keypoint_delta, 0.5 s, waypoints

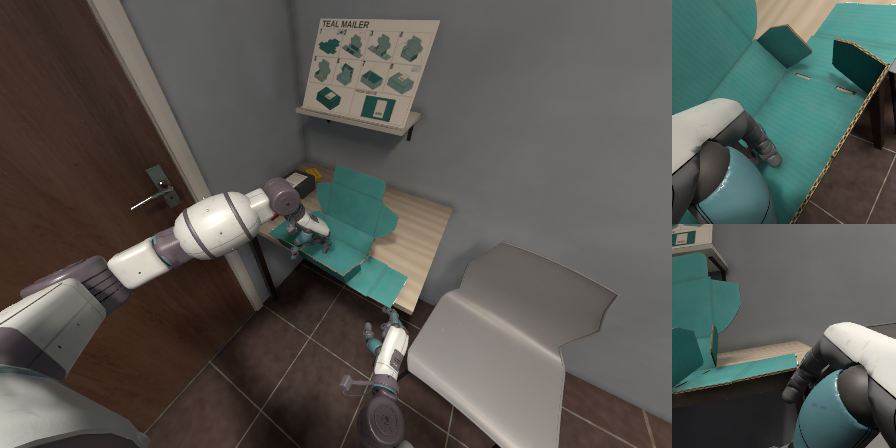R 128 683 296, -16 55 82, 73 -49 47, 32, tips 21 22 153, 22 94 155, 9 54 92. L -86 608 498, -22 97 -11, -87 -25 -43, 65, tips 21 2 153, 22 -113 155, 9 -54 93. Base. Head 18 44. Camera 1425, 0 69 72, 100 0 0

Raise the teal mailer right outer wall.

R511433537466501481465511492t501499500i500499500m500500499 L505520505468486511498504494t500500500i499474493m500500500 B500500500
